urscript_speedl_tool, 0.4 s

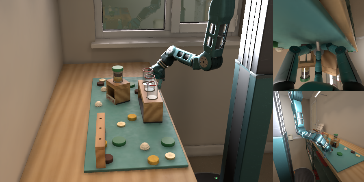R 62 670 1541, -45 64 -62, 52 -38 -77, 16, tips 0 -17 151, 14 8 152, -13 7 151. Base. Camera 703, 0 40 92, 100 0 0

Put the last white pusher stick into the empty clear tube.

speedl(in_tool([0.004, -0.002, 0.004, 0.00, 0.00, 0.00]), a=5)
rq_move(221)
set_thumb([0.000, -0.002, 0.001])
set_index([0.003, 0.000, 0.002])
set_middle([-0.003, 0.004, 0.001])
set_base([0.000, 0.000, 0.000])
